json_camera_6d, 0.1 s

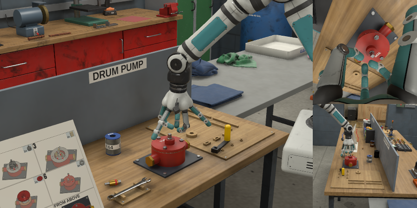R 70 91 1600, -3 92 38, -51 -34 79, 18, tips 0 -17 133, 113 -37 129, 10 14 133, -10 13 133, -112 -37 130. Base. Camera 1613, -1 -94 -35
{"arm": {"position": [0.070, 0.091, 1.600], "rotation": [-0.860, 0.175, -0.479, -0.509, -0.343, 0.789], "gripper": 0.018, "thumb": [0.000, -0.017, 0.133], "index": [0.113, -0.037, 0.129], "middle": [0.010, 0.014, 0.133], "ring": [-0.010, 0.013, 0.133], "little": [-0.112, -0.037, 0.130]}, "base": [0.000, 0.000, 0.000]}

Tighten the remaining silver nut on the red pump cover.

{"arm": {"position": [0.059, 0.093, 1.589], "rotation": [-0.577, 0.322, -0.750, -0.816, -0.236, 0.527], "gripper": 0.018, "thumb": [0.000, -0.018, 0.133], "index": [0.112, -0.037, 0.129], "middle": [0.010, 0.014, 0.133], "ring": [-0.010, 0.013, 0.133], "little": [-0.112, -0.036, 0.130]}, "base": [0.000, 0.000, 0.000]}
